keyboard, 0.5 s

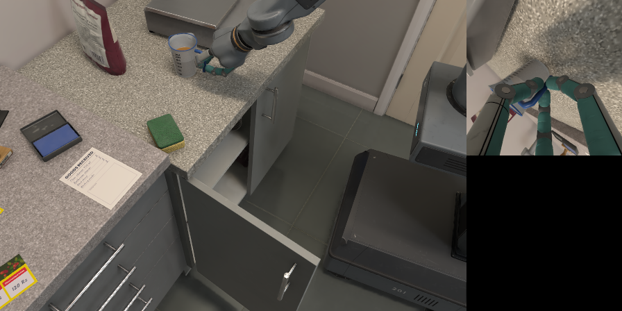R -66 648 772, -56 74 37, -16 34 -93, 6, tips 0 -9 147, 10 6 147, -11 6 147. Camera 1467, 0 80 60, 100 0 0

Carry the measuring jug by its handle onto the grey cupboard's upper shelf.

> r22 x6 thumb 0 6 -4 index -7 -4 -5 middle 7 -4 -5
